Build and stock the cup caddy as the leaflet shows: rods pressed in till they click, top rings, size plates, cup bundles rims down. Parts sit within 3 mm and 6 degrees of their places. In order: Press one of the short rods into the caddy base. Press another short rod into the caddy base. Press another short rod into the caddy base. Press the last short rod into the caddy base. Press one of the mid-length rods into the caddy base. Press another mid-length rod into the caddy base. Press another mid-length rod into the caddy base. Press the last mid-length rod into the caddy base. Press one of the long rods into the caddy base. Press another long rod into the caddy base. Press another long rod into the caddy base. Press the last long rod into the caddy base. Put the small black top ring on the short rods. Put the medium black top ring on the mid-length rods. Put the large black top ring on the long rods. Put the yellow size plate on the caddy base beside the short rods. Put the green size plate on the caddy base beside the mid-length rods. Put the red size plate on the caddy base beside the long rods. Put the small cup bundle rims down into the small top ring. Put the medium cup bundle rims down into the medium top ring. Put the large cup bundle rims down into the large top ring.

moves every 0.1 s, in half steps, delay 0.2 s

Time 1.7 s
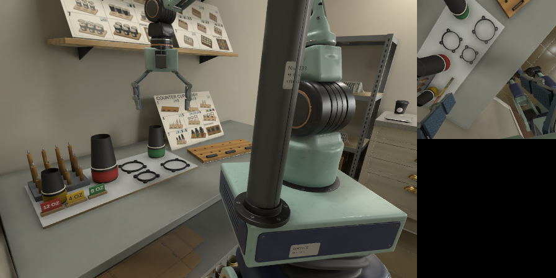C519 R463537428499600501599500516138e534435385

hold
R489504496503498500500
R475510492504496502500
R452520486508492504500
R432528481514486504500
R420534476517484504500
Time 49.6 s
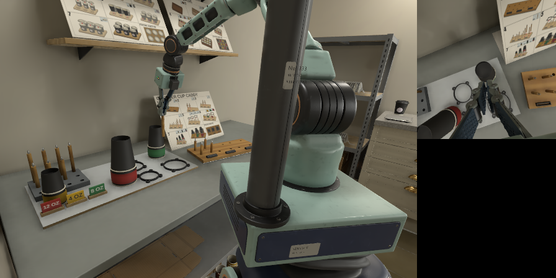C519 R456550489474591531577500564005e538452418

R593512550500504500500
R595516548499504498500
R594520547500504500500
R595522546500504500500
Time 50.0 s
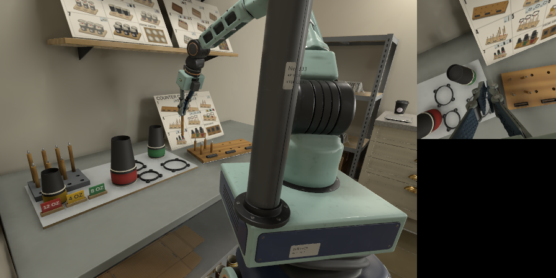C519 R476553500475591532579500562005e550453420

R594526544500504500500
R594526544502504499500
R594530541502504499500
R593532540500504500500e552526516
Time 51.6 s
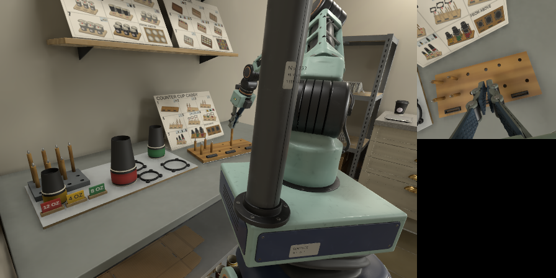C519 R532572524478591535583499555005e579468429

R500526497
R502530499
R500528500
R500528500
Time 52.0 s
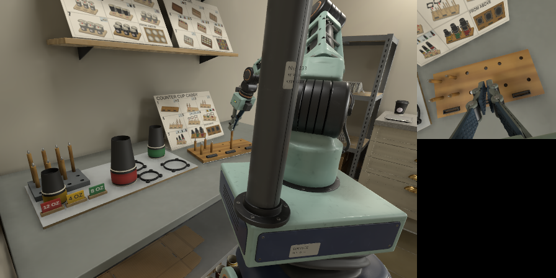C519 R532577524478591534583500555005e579470430

R500528500
R500526497498500501500
hold
R500510497497500500500
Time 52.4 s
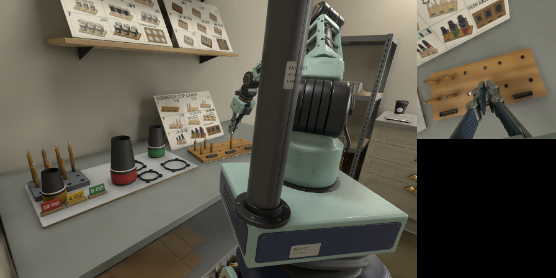C519 R532580524477591535583500555005e579472431

R500494497
R500490497
hold
hold
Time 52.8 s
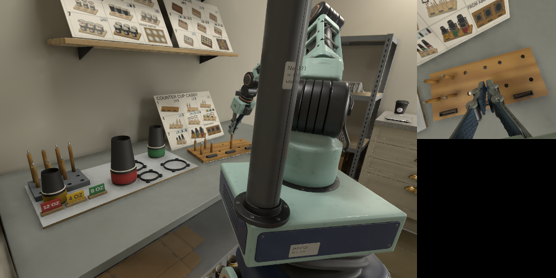C519 R532580524477591534583500555005e579471431

R499490498500500500515
hold
hold
hold
hold
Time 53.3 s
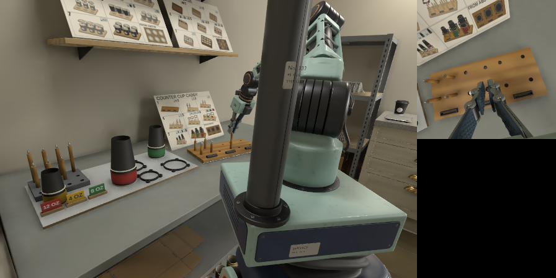C519 R532579523477591534583500555020e579471430

hold
R493492504
R481480508
R459470503500498500500
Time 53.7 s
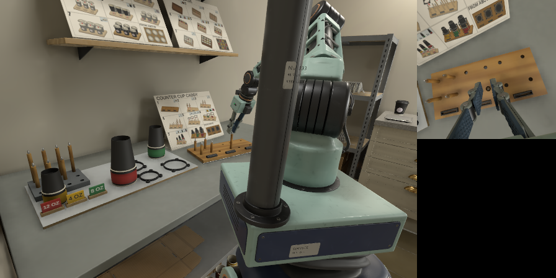C519 R532579524477591534583500555021e579471430

R434468490
R417470475500498500500
R410478460500496500500
R411486452500496500500
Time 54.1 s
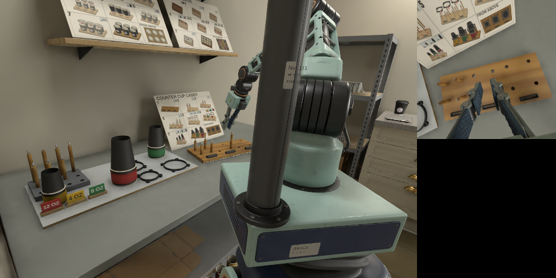C519 R521572523477591534583501556021e572467430

R414492449500496500500e454474489
R414496447500496500500e454478489
R413498442500496500500e447478487
R413498442e446478485
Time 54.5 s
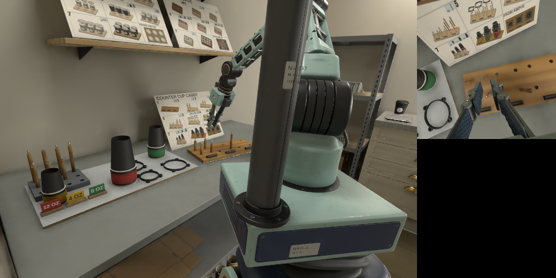C519 R501569512475591534581500558021e561460427

R413498442499496498500e444480486
R413498442
R416500443500496500500
R414498444
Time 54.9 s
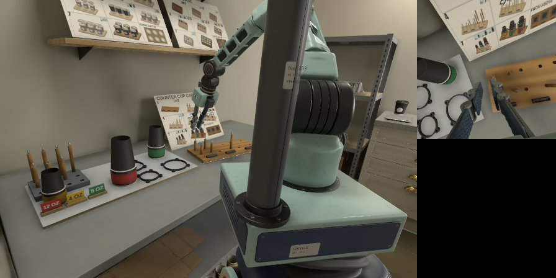C519 R482569499475591533580500560021e548456423

R414500444498496501500
R413498445
R413498445500496500500
R411498444
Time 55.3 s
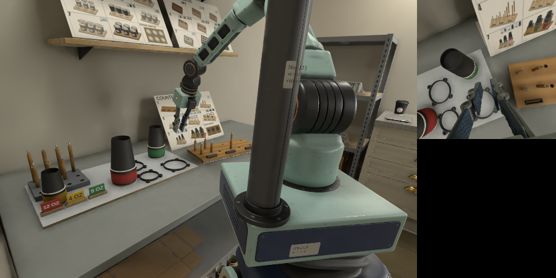C519 R464569487474591532578501562021e536454419

R411498444500496500500
R414500444500496500500e450510487
R413500442500496500500
R414502444500496500500
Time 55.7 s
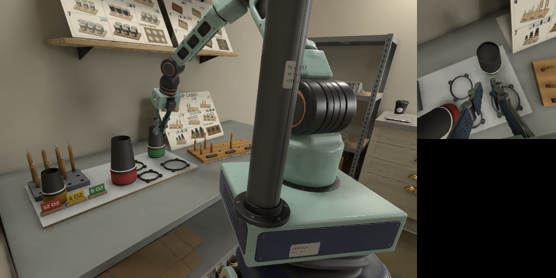C519 R444568474473591531576500564021e523454415

R413500442500496500500
R416504443500496500500
R415504441501496502500
R417506441501496502500
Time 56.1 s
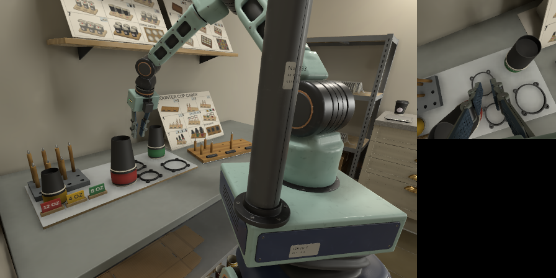C519 R425569462473591530575500566021e511458411

R416506440
R417506441500496500500
R416506440
R418508438500496500500e448538481
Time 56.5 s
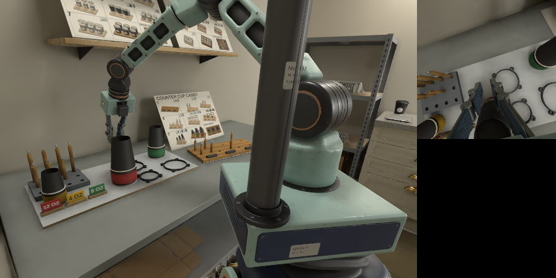C519 R407570448472591530573500568021e499463406

R416508437501496502500
R417508441500496503500
R423508445500496503500
R436506454
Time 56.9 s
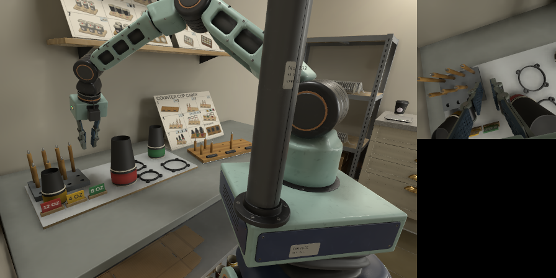C519 R389572435471591529571500570021e487473401

R455504467501498502500
R473502481
R489500493
R497500500
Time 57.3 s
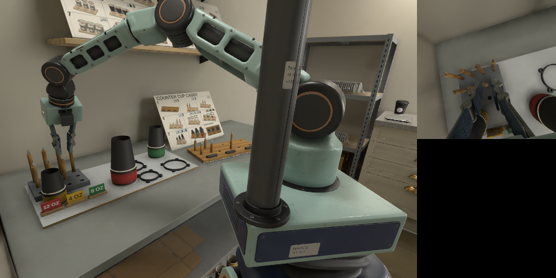C519 R377573426470591529570500572021e480480396

hold
hold
R497512505
R492524509500498500500
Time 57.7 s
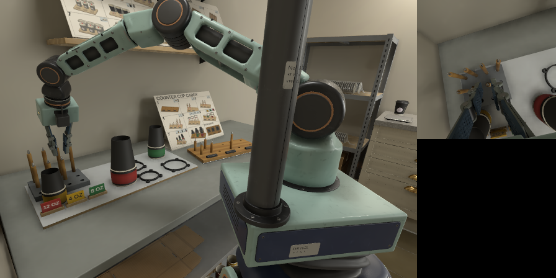C519 R376573425470591529570501572021e480480396

R491530510
R492524509
R495512507502500499500
R498504501
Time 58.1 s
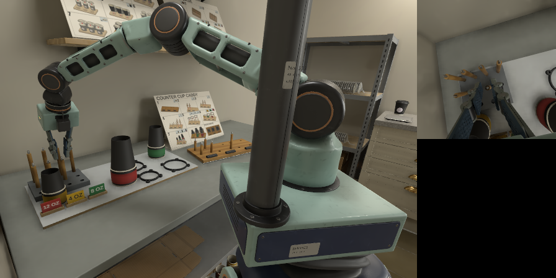C519 R374578427470591528569501572021e478484397

R499500498500500500500
R500498500500500500479
hold
hold
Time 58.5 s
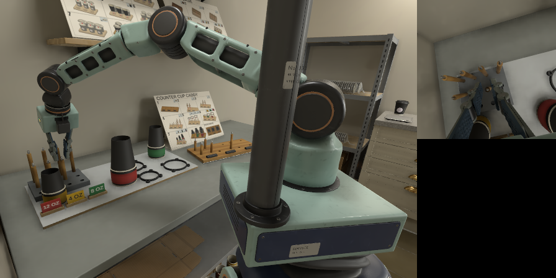C519 R374579428470591529569500572019e477485397

hold
hold
hold
R500498500
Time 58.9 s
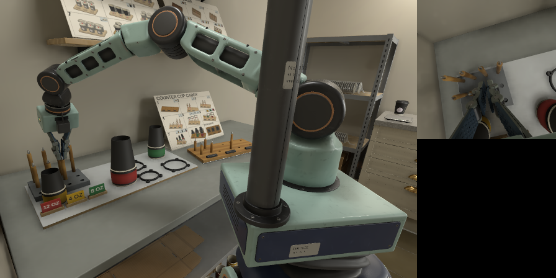C519 R374579428470591529569500572005e477485397

R500480500
R501460502
R514452507
R528458515
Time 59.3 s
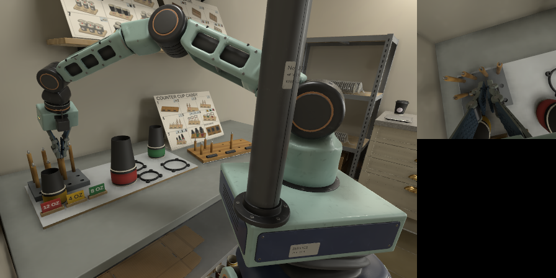C519 R374574428470591529569500572005e478483396

R552468532
R576480544e559444537
R589486554
R592490554497498500500
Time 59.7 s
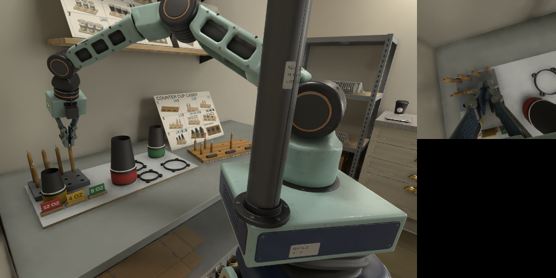C519 R385567434470591529569500572005e487472401

R593494553
R592496554
R590496552
R590496552
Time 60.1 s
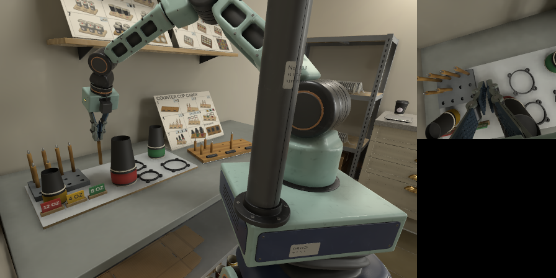C519 R405565446469591528568501573005e502461407

R593496553
R592498554
R592498554
R590498552500498497500
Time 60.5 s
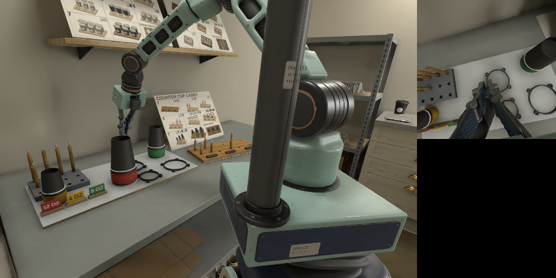C519 R425565458469591528568500573005e516455411

R593500550e568488519
R595500551
R595500551
R594502547
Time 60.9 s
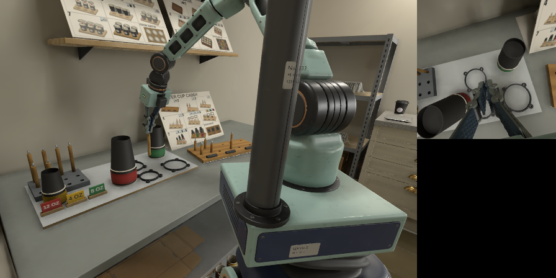C519 R445564470470591529568499573005e530451414

R592504545500500500500
R594504544
R598506543500498500500
R597508542
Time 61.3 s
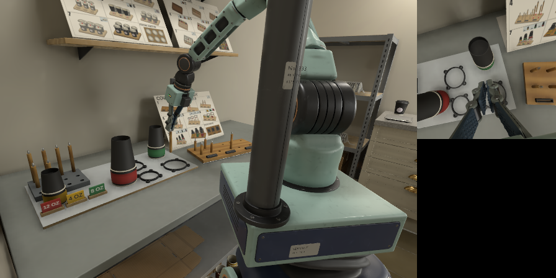C519 R466565480470591528568499574005e544450417

R596508540
R597510542e573516512
R597512544
R592512548
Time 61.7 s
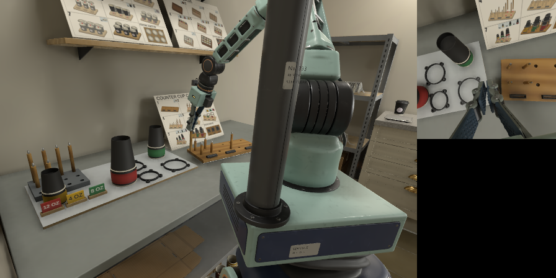C519 R487567489470591528567499574005e559452419

R588514552
R584516557
R573516566
R562516568502498499500
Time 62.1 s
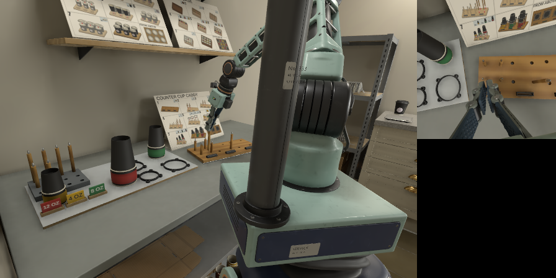C519 R507570501470591528567500574005e573459423

R539514556
R523510540
R509504521
hold
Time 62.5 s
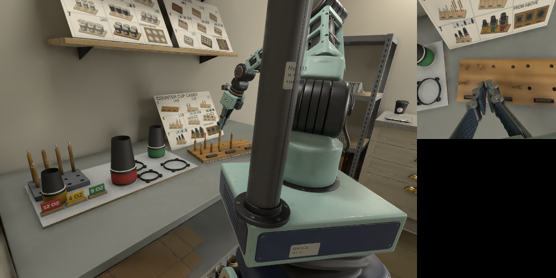C519 R516573513470591528566499575005e579467428

hold
hold
R500512500
R500524500
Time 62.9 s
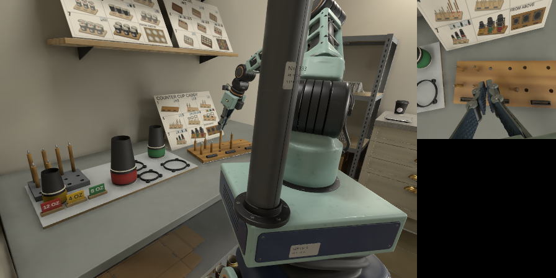C519 R517573514470591528566499575005e578468428

R497528500
R497526500
R499528498
R500528500
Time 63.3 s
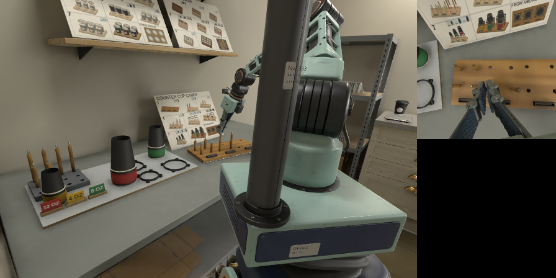C519 R517578514470591528566499575005e578470430

R502524499
hold
R500510497
R500492497e509498495
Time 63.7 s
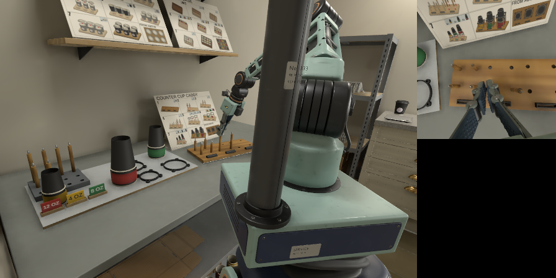C519 R517580514470591529566498575005e578471431

R502488499e507498496
R500488500
hold
hold
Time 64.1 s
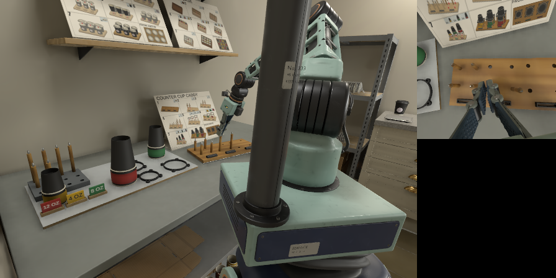C519 R517580514470591528566499575005e578471431

R500488500501500502515
hold
R502494496
hold
R491498502
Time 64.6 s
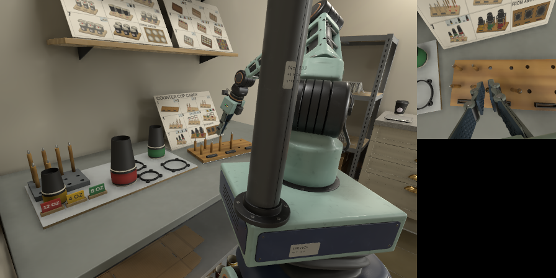C519 R517578514470591529566499575021e579470430

R475488505
R449480501
R427476490500502500500
R413476476
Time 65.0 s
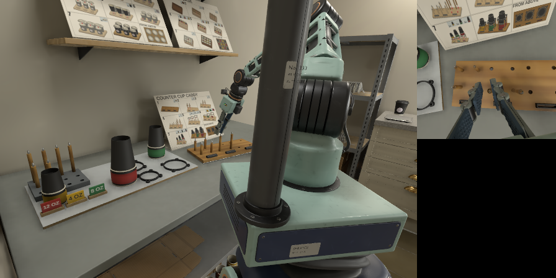C519 R513577514470591528566499575021e575469431

R408480465
R410484455
R410488448
R411490444e443476485
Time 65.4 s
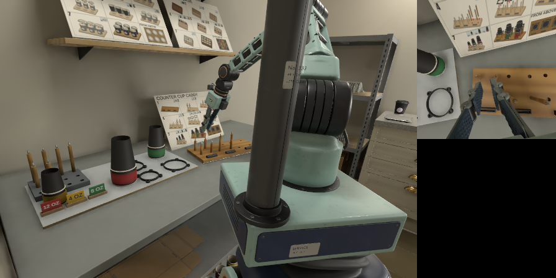C519 R494572508470591529567499574021e562463429

R416492443499502498500e443478485
R416494440
R415494441
R416496440
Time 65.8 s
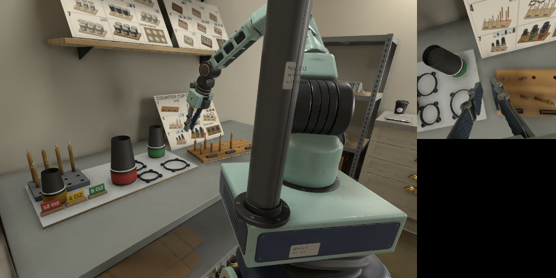C519 R475570496470591529568499574021e549458426

R415494441
R415494441
R412496441
R413498442
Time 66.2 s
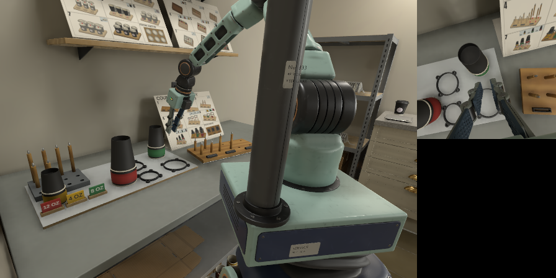C519 R456569483470591528568499574021e535455421

R414496444
R414498444500502500500
R414500444e443512482
R415500441
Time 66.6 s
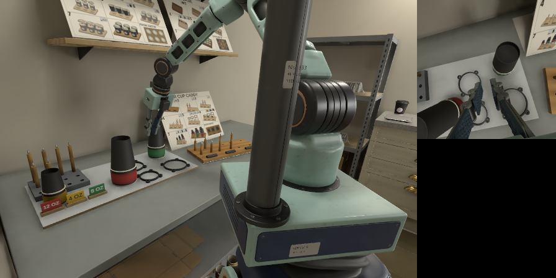C519 R437568470470591528568499574021e521456415

R416500443
R413502439
R415504438
R418504438
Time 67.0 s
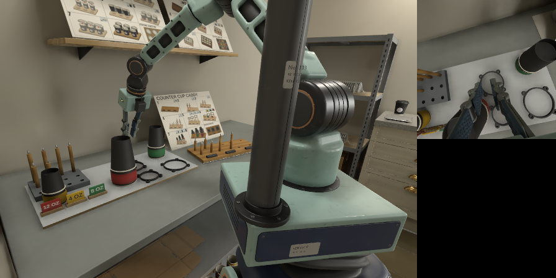C519 R418568457471591528568499573021e508460411

R416506437
R416508437500502503500
R418508436
R419508437
